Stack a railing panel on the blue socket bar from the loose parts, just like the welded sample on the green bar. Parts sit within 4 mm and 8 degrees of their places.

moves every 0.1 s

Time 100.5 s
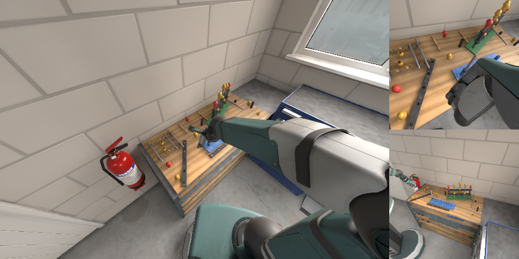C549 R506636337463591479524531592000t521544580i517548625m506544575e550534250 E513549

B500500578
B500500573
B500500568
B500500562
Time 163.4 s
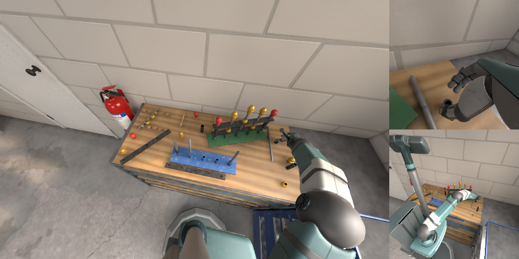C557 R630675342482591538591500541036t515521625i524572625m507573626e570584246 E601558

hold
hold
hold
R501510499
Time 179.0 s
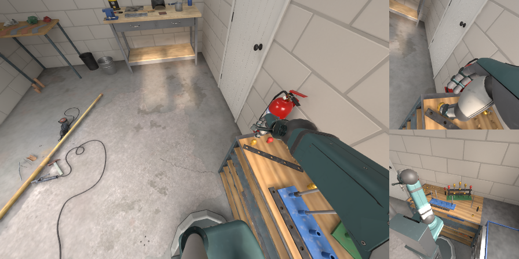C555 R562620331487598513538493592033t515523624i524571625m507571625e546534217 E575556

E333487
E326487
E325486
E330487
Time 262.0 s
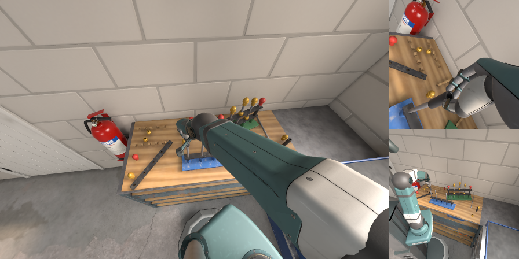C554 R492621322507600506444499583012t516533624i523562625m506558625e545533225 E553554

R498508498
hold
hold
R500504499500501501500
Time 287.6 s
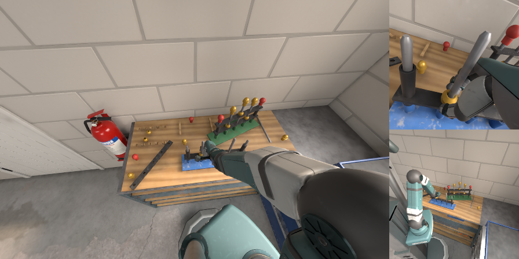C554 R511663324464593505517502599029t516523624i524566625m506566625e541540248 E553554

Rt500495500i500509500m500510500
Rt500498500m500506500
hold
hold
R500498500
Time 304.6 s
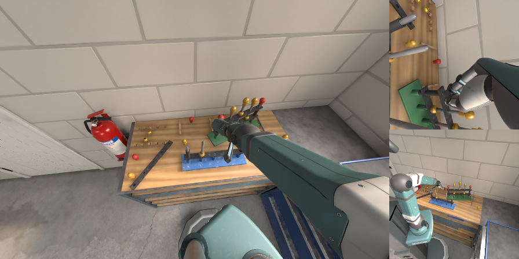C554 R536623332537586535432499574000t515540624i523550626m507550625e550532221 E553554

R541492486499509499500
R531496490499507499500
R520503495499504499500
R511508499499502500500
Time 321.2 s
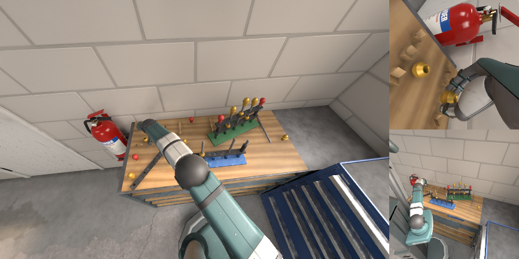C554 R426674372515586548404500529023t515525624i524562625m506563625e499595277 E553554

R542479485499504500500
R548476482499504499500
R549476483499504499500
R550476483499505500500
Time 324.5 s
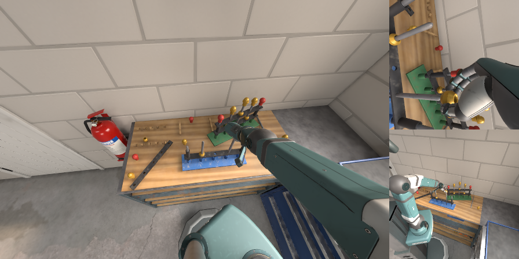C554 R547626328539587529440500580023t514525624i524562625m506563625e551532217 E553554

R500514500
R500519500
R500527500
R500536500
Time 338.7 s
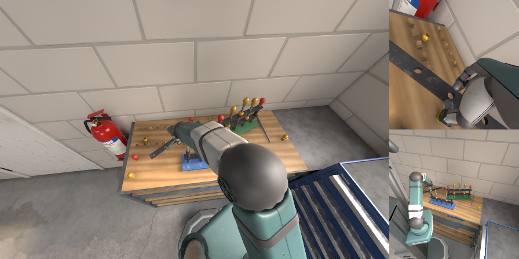C554 R474663346509600502441504580015t519525609i518564609m506545563e524555264 E553554

R527499529501510503500
R527500529500510503500
R527500530500510503500
R527501529501509503500
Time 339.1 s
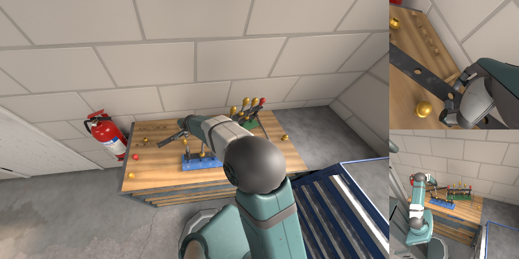C554 R486664360505600501455501589014t518525609i518564610m506545563e527558270 E553554

R526502529501509502500
R526503528500508502500
R526505528500508502500
R525507527501507502500
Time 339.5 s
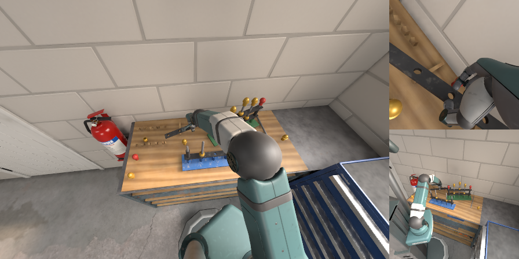C554 R495666371502600501465500594014t518525609i518564610m506545563e531564277 E553554

R523510524501506501500
R520512521500504500500
R517513517500503499500
R514512513500502500500
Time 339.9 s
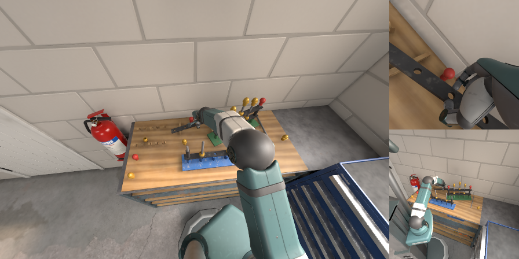C554 R503671381501600500473500596014t518525609i518564610m506545563e533571283 E553554

R510511508t498522486i504476483
R506511504500501500500
R502510501
R500508500
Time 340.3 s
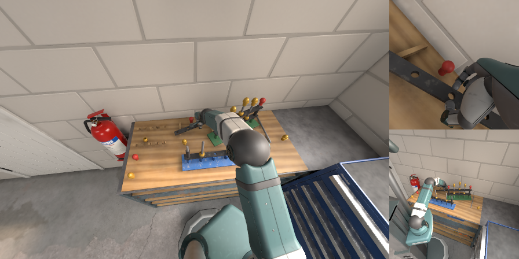C554 R507678384502600500475501597014t515525609i519564610m506545563e534576286 E553554

R500504499
hold
hold
hold
hold
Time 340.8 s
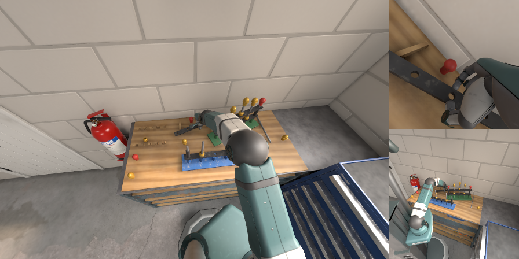C554 R507679384502600500475500597014t515525609i519564610m506545563e534576286 E553554

R500502500
R500507499
R500510499
R500509500
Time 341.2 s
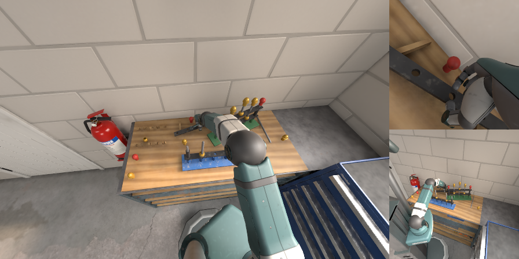C554 R506683384501600500475500597014t515526609i519564610m506545563e534578287 E553554

R500508500t503521486
R500507499
R501504499
hold
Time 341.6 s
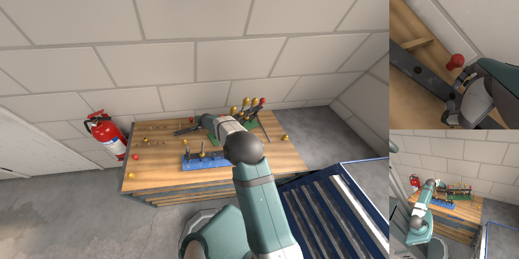C554 R506686384501600500474500597014t515526609i519565610m506545563e533580288 E553554

hold
R501501500t502518491i502481488
Rt500506497i500493497
Rt500499500i500501500
Rt500496500i500503500
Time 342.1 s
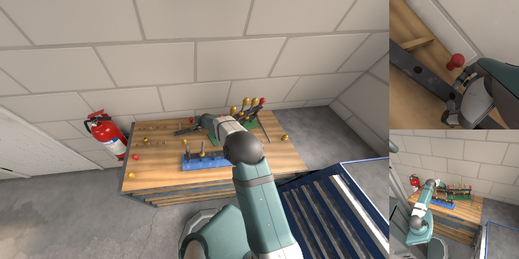C554 R506686384501600500475500597014t515526608i519565610m506545563e533581289 E553554

Rt499494500i500505499
Rt498489500i498513498m500499505
Rt501495499i498509498m500498507
Rt501499498m500498508
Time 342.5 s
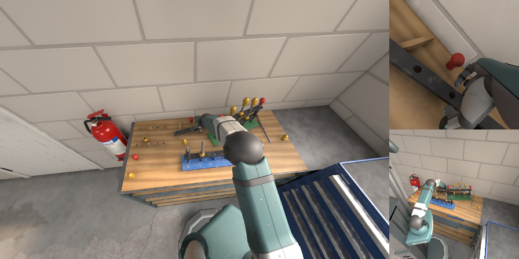C554 R506686384502600500475500597028t514516608i518575608m506543567e533581289 E553554

R501498500t502502498i499500499m500500506
R503489501t501502499m500501504
R505479501m500501503
R506475501500501500500
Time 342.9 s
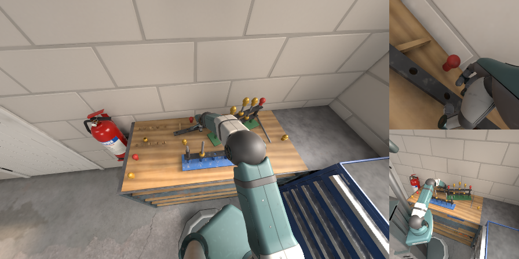C554 R507682385502600500475500597026t516518607i517576607m506543573e534578287 E553554

R506478501
R504487501
R502495500500500500500
R500499500
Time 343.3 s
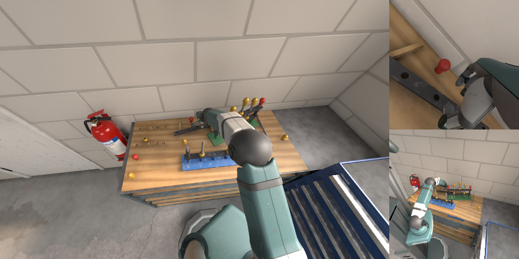C554 R509676385502600500476500597026t516519607i517576607m506543574e535575286 E553554

hold
hold
Rt500498504i500503506m500500504
Rt503491512i501512514m499505522
Rt501480516i503523516m499528544
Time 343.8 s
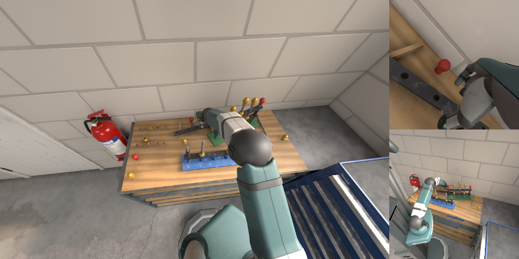C554 R509676385502600500476500597035t518514615i517584618m506544587e535575286 E553554

Rt497473512i506525510m500552545
Rt498479506i505514504m501553529
Rt499488500i504504501m502539509
Rt500495499i502502500m501519500
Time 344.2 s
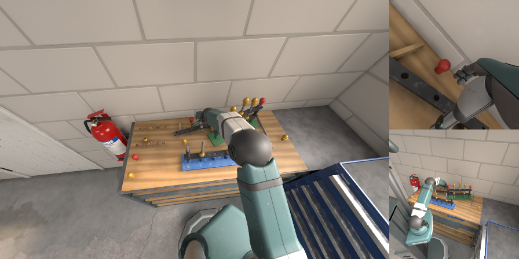C554 R509676385502600500476500597096t516489623i523603625m506601626e535575286 E553554

hold
hold
R501496500t500508501i501493501m500494500
R501493500t500512501i501488501m500488500
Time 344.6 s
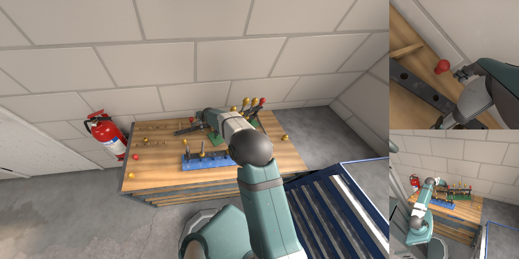C554 R509675385502600500476500597095t516492624i524601626m506603625e535574286 E553554

R500490499t500514501i500487500m500488500
R500489499t499513500i500489500m500488500
R499490499500499499500t499513500i500489500m500488500
R497492499501498499500t500513500i500488500m500488500
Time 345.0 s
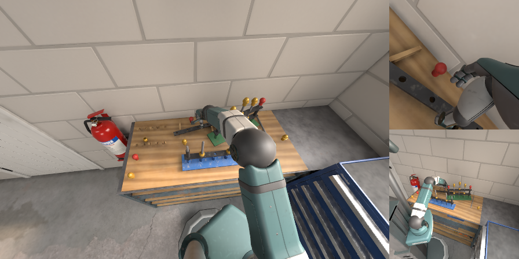C554 R509671385502600501475500597063t515508624i524586626m506587625e535572284 E553554

R495494499501497498500t500512500i500489500m500488500
R494496498500496498500t500504500i500499500m500498500
R494497498500496498500t501517497i499493499m500492498
R494498498501496498500t500501500i500498500m500498500
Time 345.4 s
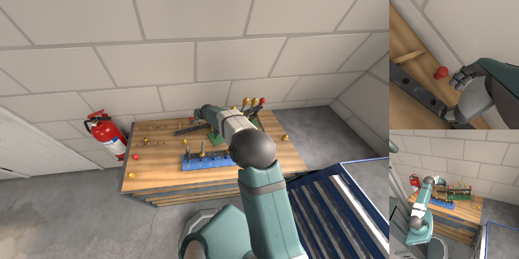C554 R507670384505600502470500595047t515517624i524579625m506580625e534571283 E553554

R496501499t501515498i499489499m500490499
R497504499500498499500t500495501i501500500m500499501
R499507500
R500509500
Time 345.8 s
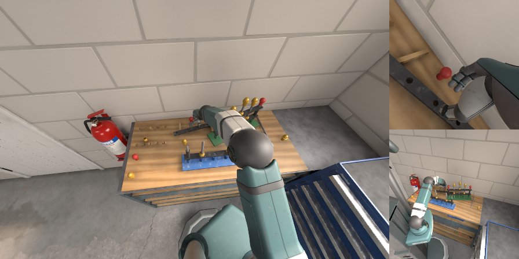C554 R506672384506600502467500594040t515520624i524575625m506575625e534572284 E553554

R500508500
R500506500
R500504499
hold
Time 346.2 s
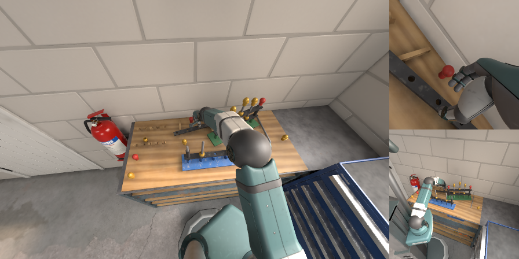C554 R505674384506600502467500594042t515519624i524576625m506575625e533573285 E553554

hold
hold
R500511500
R500522500t500505500i500496500m500495500
R500525501
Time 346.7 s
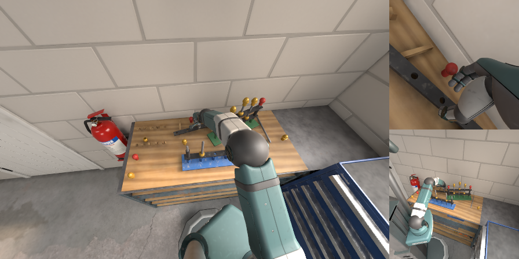C554 R505678384506600502467500594041t515519624i524575625m506575625e533576286 E553554

R500520501i500496500m500495500
R501511500t500504500i500496500m500495500
Rt499500500i500496500m500495500
R500500500t500498500i500496500m500495500
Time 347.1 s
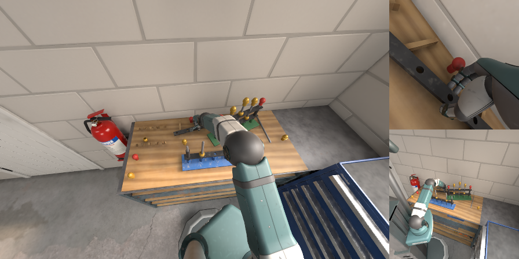C554 R506684384506600502467500594030t515523624i524570625m506568625e533579288 E553554

Ri500496500m500495500
Ri500496500m500501500
Ri500496500m500501500
Ri500496500
Rt500505499i499499499m500497499
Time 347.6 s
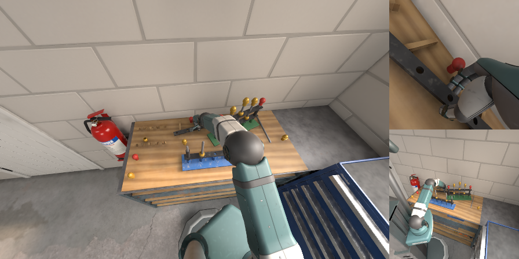C554 R505684384506600502467500594030t515521624i524566625m506567625e533579288 E553554

Rt501514498i499495499m500493498
Rt502522495i498491497m499489496
Rt502522494i498489497m499489496
Rt502522493i498488496m499487495
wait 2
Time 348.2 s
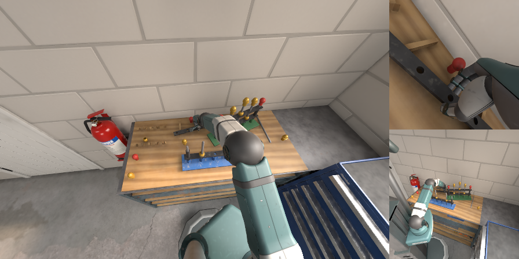C554 R505684384506600502467500594024t515525624i523565625m506564625e533579288 E553554

R501492500
R500484499
R500473500
R500464499
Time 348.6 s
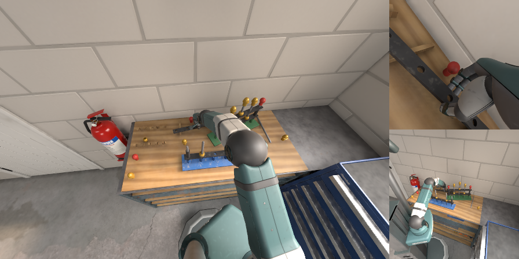C554 R505677384506600502467500594025t516525624i523565625m506564625e533576286 E553554

R501459498501499500500
R501458494501498499500
R502457490502497498500t500522494m500489496
R503456488502496497500
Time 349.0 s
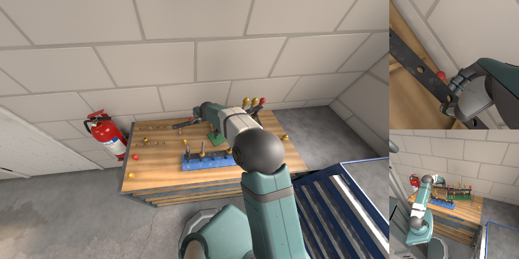C554 R506662382508600504465499594025t516525624i523565625m506564625e535566279 E553554

R503457487502495497500
R503457486502495497500
R503457485502495497500
R504457484502495497500
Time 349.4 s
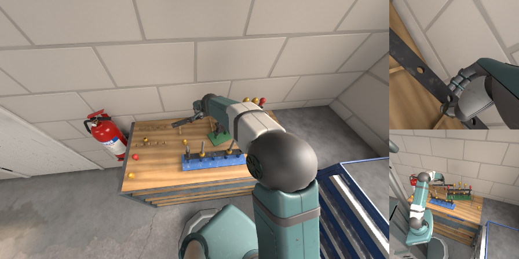C554 R507645376512599509458497591025t515525624i523564625m506564626e537555270 E553554

R505459483502495497500
R505460482502496497500
R507461479502497498500
R509462476
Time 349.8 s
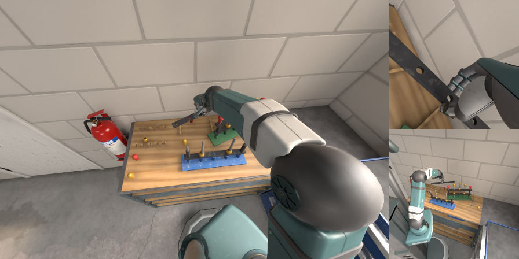C554 R510629369515598513453496588025t515525624i523564625m506564626e540546258 E553554

R511467472500501500500
R513473470499503501500
R516481467498506503500
R518488465497509505500
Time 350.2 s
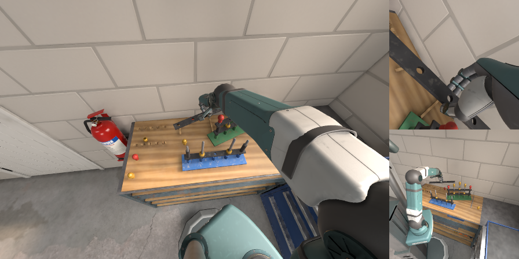C554 R516618355513599511458495591025t515525624i523564625m506564626e544538245 E553554

R519494463496510506500
R520498462495511506500
R520500462496512507500
R519502463496512507500t501523493i499490497m499488495
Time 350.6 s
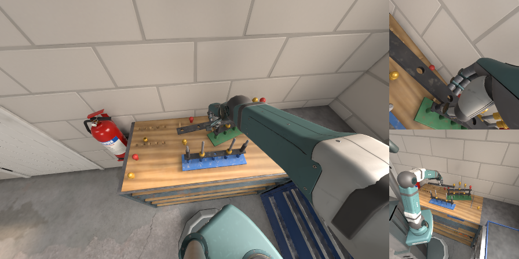C554 R523618339504600505474496596025t515525624i523564625m506564626e548533230 E553554

R517504466497511506500
R514505471498509505500
R511506478498507504500
R507507485498505503500
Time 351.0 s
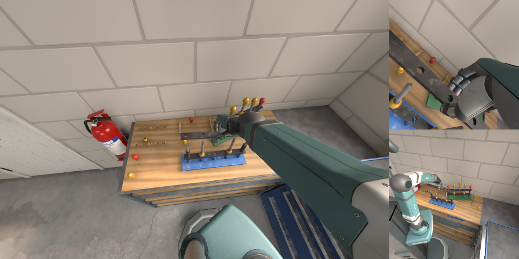C554 R528621328498600502486498599025t515525624i524564625m506564626e550532220 E553554

R504508492
R502509497500501500500
hold
hold
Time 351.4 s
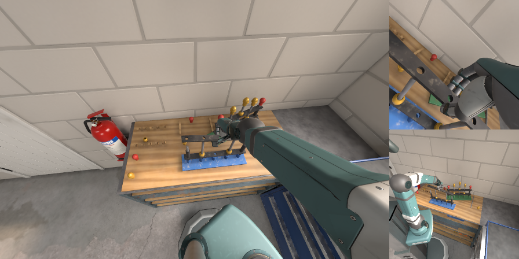C554 R529624326497600502488498599025t514525624i524564625m506564626e551532219 E553554

R500498500
hold
R500499500
R501502500
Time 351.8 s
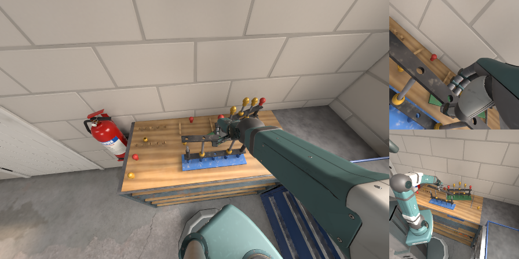C554 R529624326497600502488498599025t514525624i524564625m506564626e550532219 E553554

R501505500499500500500
R501506500
R500506500
R500506499
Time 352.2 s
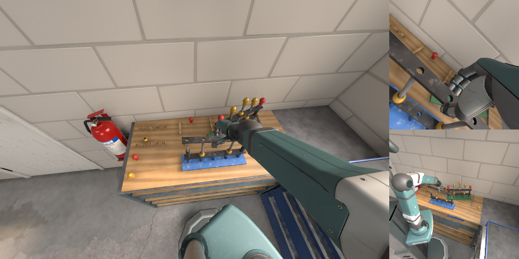C554 R529628326497600501488499599025t514525624i524564625m506564626e550532221 E553554

R500506499
R501506500
R501506500
R500505500
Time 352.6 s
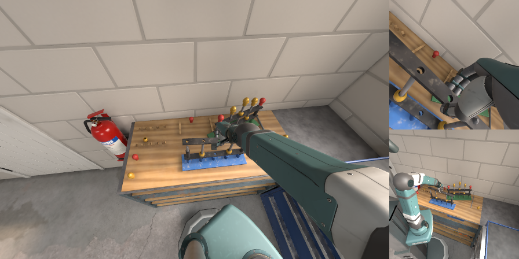C554 R529631326497600501488499599025t514525624i524564625m506564626e550532223 E553554

R500505499
hold
hold
hold
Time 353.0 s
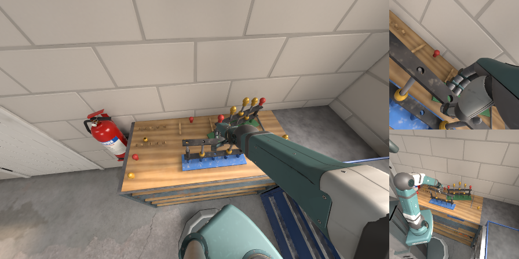C554 R529633326497600501488499599025t514525624i524564625m506564626e550532224 E553554

R500504500
R500510500
R500514500
R500513500
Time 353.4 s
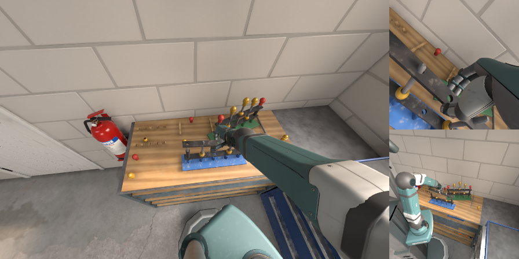C554 R529638327497600501488499599025t515525624i524564625m506564626e549533227 E553554

R500511499
R500507499
R500506499
R501505500
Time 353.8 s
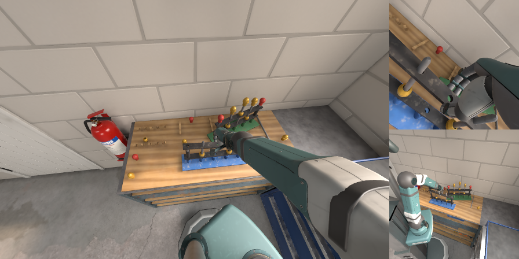C554 R529641326497600501488499599025t515525624i524564625m506564626e549533230 E553554

hold
R500499500
hold
hold
R500504499500501500500
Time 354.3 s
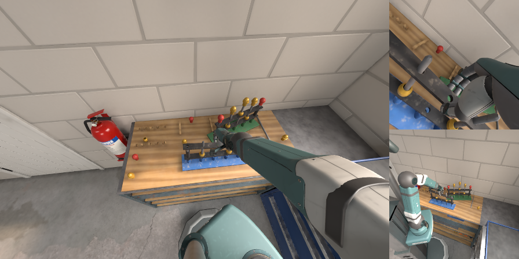C554 R529642327497600501488499599025t515525624i524564625m506564626e549534231 E553554

R500510499
R500512499
R500509500499501500500
R500504499
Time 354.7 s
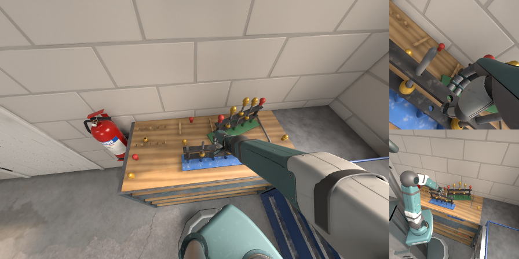C554 R529647326497600500489499599025t514525624i524564625m506564625e548534234 E553554

R500500499500500500500
Rt503523493i499491498
hold
R500500499t502518495i499493498m500490496
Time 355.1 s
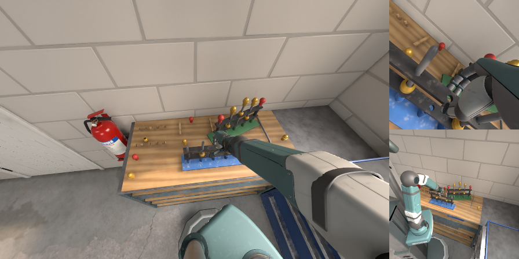C554 R529648326497600500489499599025t515525624i524564625m506564625e548534235 E553554

Rt500506499i500497499m500497499
Rt500499500i500501500m500501500
Rt500497500i500503500m500503500
Rt500495500i500505500m500505500
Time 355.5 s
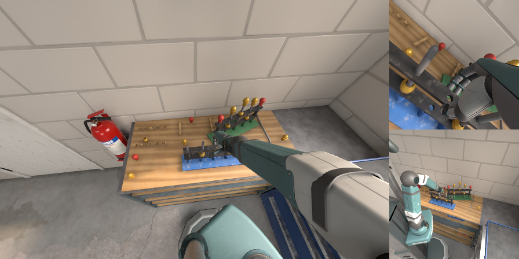C554 R529648326497600500489499599029t515523624i524566625m506566626e548534235 E553554

R499500500t500492500i500510500m500512500
Rt500495500m500510500
R500500500m500506500
Rt501501500
hold
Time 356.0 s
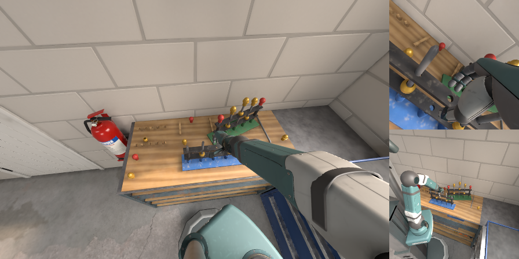C554 R529648326497600500489499599044t515517624i524576625m506577626e548535235 E553554

R500499500m500499500
R498493500
R497486499
R496483499500499500500
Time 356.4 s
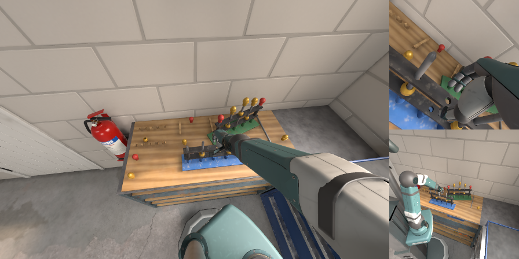C554 R528644326496600500488499599043t515518624i524576625m506576626e548534233 E553554

R497485499
R498492500
R499497500
hold
hold
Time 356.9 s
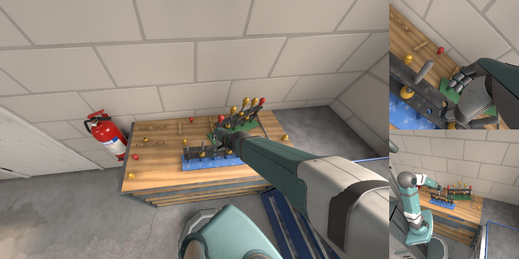C554 R527641326496600500488499599043t515518624i524576625m506576626e549533230 E553554

R500493500t500497500i500502500m500503500
R499487501
R496489508501497498500
R492496518502493496500t500499500
